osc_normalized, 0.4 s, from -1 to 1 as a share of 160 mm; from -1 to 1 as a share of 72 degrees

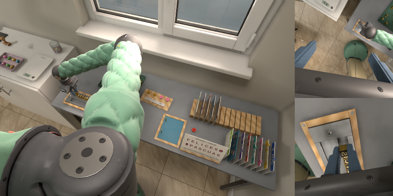R 654 229 812, 0 0 -100, 95 -31 0, 15. L 678 426 1415, 0 0 -100, 0 -100 0, 110. Base. Camera 46 -337 1783, 51 7 -85, 7 -100 -4

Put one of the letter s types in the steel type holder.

[-0.004, -0.005, -0.098, 0.000, 0.000, 0.000, 1.00, 0.001, -0.003, 0.000, 0.000, 0.000, 0.000, -1.00, 0.000, 0.000, 0.000]
